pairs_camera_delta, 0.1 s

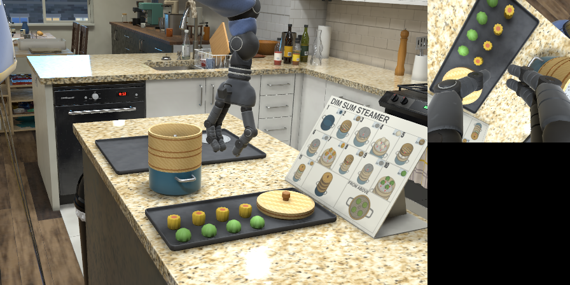R 38 9 1358, -15 97 17, -81 -22 55, 31, tips 0 -28 177, 15 26 178, -15 26 178. Base. Camera 583, 3 -96 -29

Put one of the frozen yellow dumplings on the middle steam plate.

position x=+30 y=+45 z=-20 rotation rx=-2.2 ry=+0.3 rz=+0.3 grip=+1 thumb thumb_x=+0 thumb_y=+0 thumb_z=+0 index index_x=+0 index_y=+0 index_z=+0 middle middle_x=+0 middle_y=+0 middle_z=+0 | base forward=+0 left=+0 turn_left=+0.0
